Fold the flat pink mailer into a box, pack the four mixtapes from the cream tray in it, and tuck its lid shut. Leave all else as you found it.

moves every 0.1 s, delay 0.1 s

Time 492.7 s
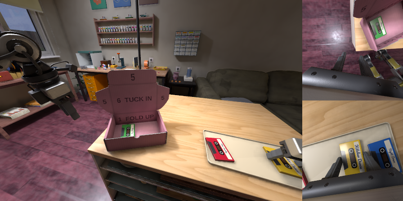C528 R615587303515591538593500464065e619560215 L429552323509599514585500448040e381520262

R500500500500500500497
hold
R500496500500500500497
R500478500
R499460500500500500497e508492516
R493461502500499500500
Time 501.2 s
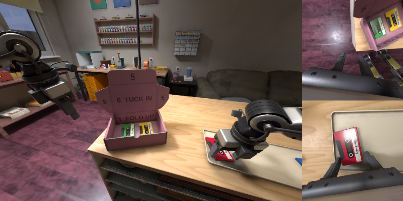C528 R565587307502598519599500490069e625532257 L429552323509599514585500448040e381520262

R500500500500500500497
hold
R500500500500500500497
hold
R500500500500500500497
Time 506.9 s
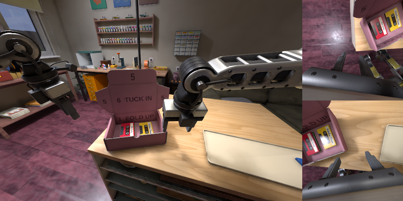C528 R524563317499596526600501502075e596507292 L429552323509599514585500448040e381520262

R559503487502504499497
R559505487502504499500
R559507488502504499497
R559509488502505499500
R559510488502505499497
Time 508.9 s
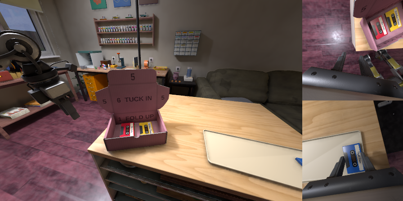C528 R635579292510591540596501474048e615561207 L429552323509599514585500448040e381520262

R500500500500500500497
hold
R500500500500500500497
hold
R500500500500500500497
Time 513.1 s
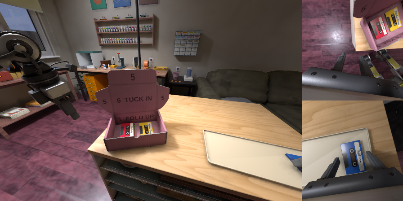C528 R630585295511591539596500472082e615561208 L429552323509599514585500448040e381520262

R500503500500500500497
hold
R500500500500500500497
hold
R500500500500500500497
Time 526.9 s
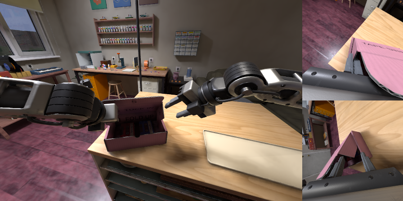C528 R519551330441567544570570486056e615522277 L457560327489573567599500516002e394507272

R500505509468502535500
R496506509466501534500
R492507509466499532500
R484508508473499526500
R477508507481499518500
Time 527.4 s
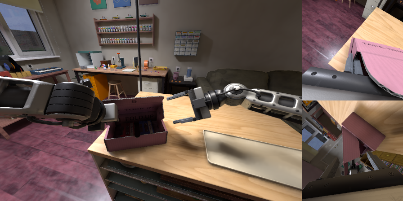C528 R517555335408535514520575437085e618534274 L457560327489574567599500516002e394507272

R472508504489499510500
R471507502496500504497
R479505501
R492502500500500499497
hold
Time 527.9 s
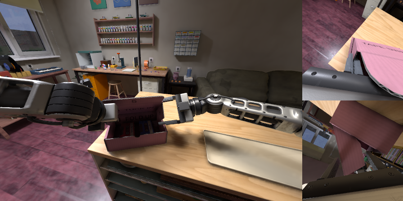C528 R505559337403525509511568427079e611539283 L457560327489573567599500516002e394507272

R500500499501500500497
hold
R500500500500500500497
hold
R500500500500500500497
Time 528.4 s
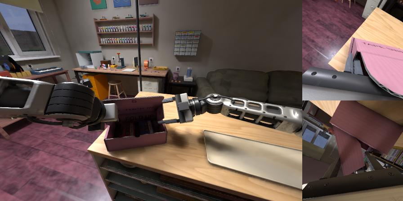C528 R505559337404525509511568428073e611539283 L457560327489573567599500516002e394507272

hold
R500500500500500500497
hold
R500500500500500500497
hold
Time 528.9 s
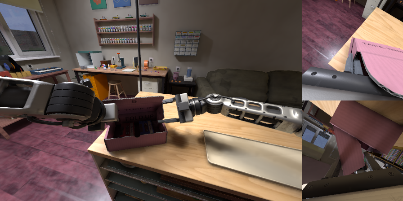C528 R505558337404525509511568428064e611539283 L457560327489573567599500516002e394507272

R500500500500500500497
hold
R500501500500499500497
hold
R500501499500500500497
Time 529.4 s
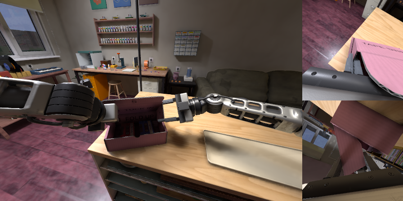C528 R505558337404525509511569428061e611539284 L457560327489573567599500516002e394507272

R500501499500500500497
R500500499499499500497
hold
hold
R500501500 L500500500500500499528
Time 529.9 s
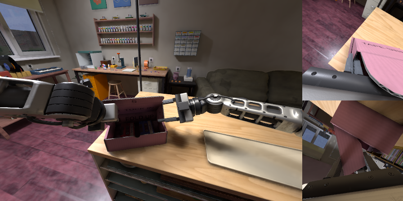C528 R505558337404525509511568428060e611539283 L457560327489574567599500516002e394507272

hold
hold
R500501500500500500500
L500499499
L501488489e500490494
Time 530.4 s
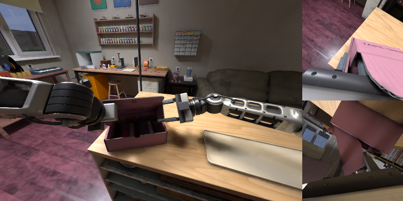C528 R505558337403525509511569428060e611539283 L457560327490574567599499516030e394507272

L502475477499501501500e498482487
L496474478495508501500
L486482486488516501500
L479486494483524502500
L477486499481529503500
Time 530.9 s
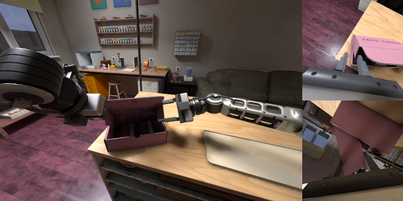C528 R505558337403524509511569428060e611539283 L453550319499581558600502499030e388503263

L479483506481533504510
L485478514482537506500
L493474521485539508500
L500472524487540509500
L507476523490537508520
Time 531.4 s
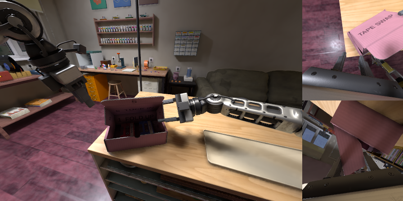C528 R505558337403525509511568428060e611539283 L445538325516596523578502438040e386506262

L517483519494531506500
L528491514497525504500e533490524
L541497510499522502500e534492522
L550500508500522500500
L554501508501522500500
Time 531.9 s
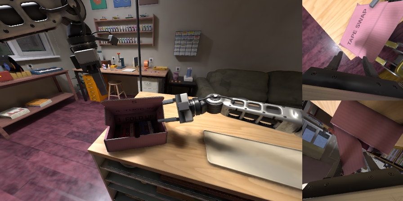C528 R505558337403525509511569428060e611539284 L460532333516599505536500407060e405501277

L544504504501518500500
L524510494500509500500
L506515487500502499500
L501517485
L501519487
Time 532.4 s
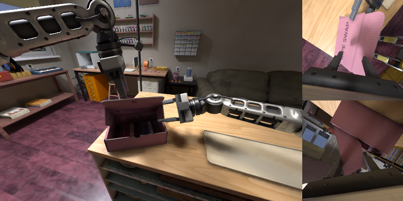C528 R505558337403524509511569428060e611540283 L476536331517599503515500401060e415502284

L501523491
L500526496
L499527502
L498526508
L497524513
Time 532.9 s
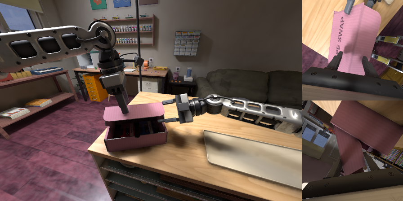C528 R505559337403524509511570429060e611540283 L476547328517598502515499401060e411507284

L497519513
L498512507
L499507503501500501480
hold
hold
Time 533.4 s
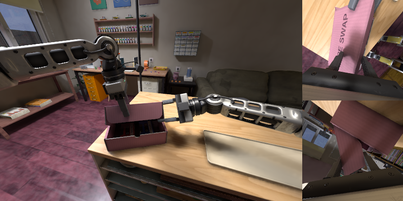C528 R505558337403524509511569428061e611540284 L475553332517599503515500401042e411510285

hold
hold
hold
R500500500499500499525
hold
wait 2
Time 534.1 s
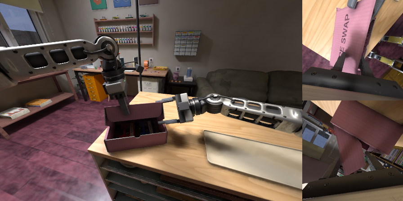C528 R505558337403525509511569428086e611539284 L475553332517599503515500401041e411510285

R510498500
R532492498
R544489497 L500505499502500500500
R535492497 L501510495509500502500e490496493
R523495498 L501515492514500503500
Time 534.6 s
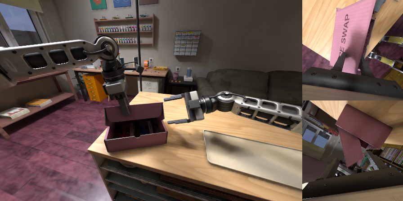C528 R516556336404525509511568428085e616538277 L475553332516599505515502401041e410510285

R519495498 L500517492516500502500
R519495499 L500518493516500502500
R519495499 L500518493515500503500
R519496499 L500519494515500503500
R519496498 L500519495515500502500
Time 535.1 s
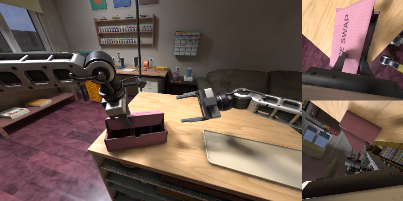C528 R528552335404525509511568428085e620537270 L476561328512593534514532406041e404509280

R515496499 L500515493508500501509
R507498500 L501509490494500499500
L502505489482499497509
R500500500 L502505489477500497500
L501506490477500497500
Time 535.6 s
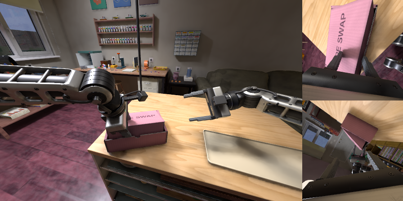C528 R534551334404525509511568428085e621536266 L477566323512592537515535408060e402510280

L501507493478500496500e506508507
L500510496481500497500
L500512498489500498500
L500512499495500499500
hold
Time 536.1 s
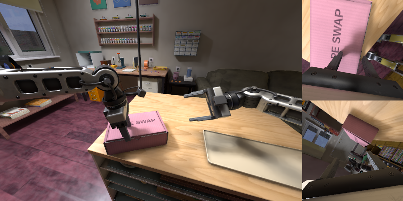C528 R534551334404525509511568428085e621536266 L477570320517599504515502401060e405515283

hold
hold
L498486499499500500520
L495469497
L488462492
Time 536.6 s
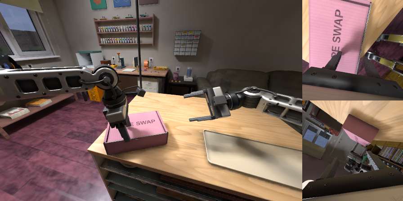C528 R534551334404525509511568428085e621536266 L477567320517598503515500401079e405515283

L479466487
L471468483
L469471481
L480483487
L493494496
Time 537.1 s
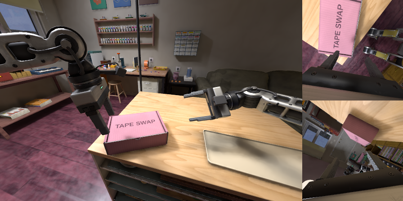C528 R534551334404525509511568428085e621536266 L464550312518598503515500401080e395509274

L500500500
hold
hold
hold
hold
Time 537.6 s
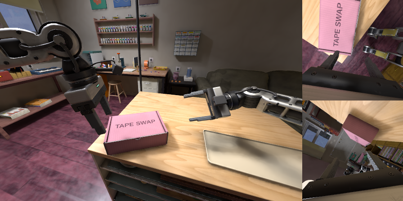C528 R534551334404525509511568428085e621536266 L463549311517598503515500401080e394508272

hold
hold
hold
hold
hold
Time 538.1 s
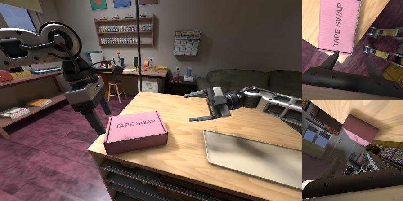C528 R534551334404525509511568428085e621536266 L463549311517598502515500401080e394508272

done
